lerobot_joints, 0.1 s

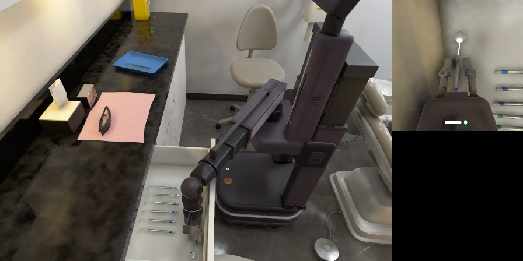R joints -59 95 93 19 -70 -31, 382 659 27, -8 46 -88, 99 -4 -11, 21. Torso joints 428. Camera 353 1057 914, 5 -73 -68, -100 -7 0
{"j1.pos": -58.5, "j2.pos": 94.6, "j3.pos": 92.7, "j4.pos": 19.3, "j5.pos": -69.6, "j6.pos": -31.3, "grip.pos": 30, "t1.pos": 427.6}

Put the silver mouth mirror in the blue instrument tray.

{"j1.pos": -58.6, "j2.pos": 95.3, "j3.pos": 93.4, "j4.pos": 19.0, "j5.pos": -70.0, "j6.pos": -31.1, "grip.pos": 30, "t1.pos": 427.6}
